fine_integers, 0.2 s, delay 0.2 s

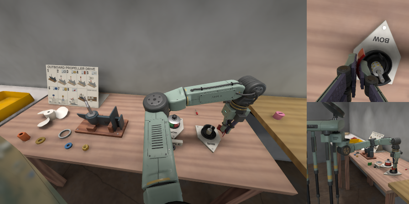R 734 -84 99, 0 -1 -100, -53 85 0, 4. Base. Camera 230 44 559, 68 40 -61, 51 -86 0
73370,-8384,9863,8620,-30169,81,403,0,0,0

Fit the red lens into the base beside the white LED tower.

73088,-6308,9864,-1428,-31362,10,11,-9,-3,0
